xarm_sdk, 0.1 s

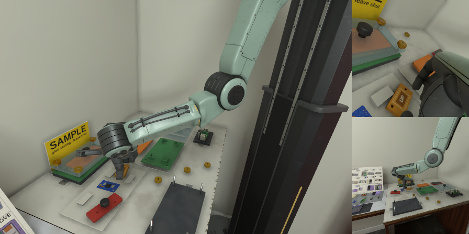R 488 -71 35, -3 -14 -99, -17 -97 14, 27, tips 22 24 129, 22 88 131, 8 52 89, -13 49 80. Base. Camera 456 515 496, -23 -89 -40, -97 23 6
arm.set_servo_cartesian([488.4, -70.9, 34.5, 171.8, 0.3, -10.0])
arm.set_gripper_position(202)
arm.move_thumb(21.8, 23.8, 128.7)
arm.move_index(21.9, 88.3, 130.8)
arm.move_middle(7.9, 52.3, 89.4)
arm.move_ring(-13.4, 48.7, 79.6)
base.move(0.0, 0.0, 0.0)

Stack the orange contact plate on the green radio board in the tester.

arm.set_servo_cartesian([485.4, -76.3, 40.4, 173.4, 0.0, 6.5])
arm.set_gripper_position(200)
arm.move_index(21.8, 88.4, 130.7)
arm.move_middle(7.9, 52.3, 89.5)
arm.move_ring(-13.9, 49.1, 78.9)
